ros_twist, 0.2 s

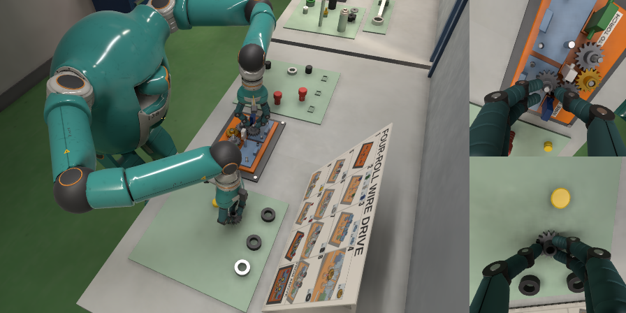R 539 -272 26, 0 1 -100, 9 100 1, 14, tips 0 -16 145, 12 14 146, -12 15 146. L 474 37 66, 0 1 -100, -92 -39 0, 17, tips 0 18 145, 12 -15 146, -12 -17 147. Base. Camera 768 -661 786, -31 57 -76, 91 41 -6

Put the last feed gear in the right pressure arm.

right_twist: {linear: {x: 0.000, y: 0.000, z: 0.000}, angular: {x: 0.00, y: 0.00, z: 0.00}}
right_gripper: {position: 0.000}
right_thumb: {thumb_x: 0.000, thumb_y: 0.000, thumb_z: 0.000}
right_index: {index_x: 0.000, index_y: 0.000, index_z: 0.000}
right_middle: {middle_x: 0.000, middle_y: 0.000, middle_z: 0.000}
left_twist: {linear: {x: 0.011, y: 0.190, z: 0.104}, angular: {x: 0.00, y: 0.00, z: 0.34}}
left_gripper: {position: 0.019}
left_thumb: {thumb_x: 0.000, thumb_y: 0.000, thumb_z: 0.000}
left_index: {index_x: 0.000, index_y: -0.013, index_z: 0.000}
left_middle: {middle_x: 0.000, middle_y: 0.000, middle_z: 0.000}
cmd_vel: {linear: {x: 0.000, y: 0.000}, angular: {z: 0.00}}
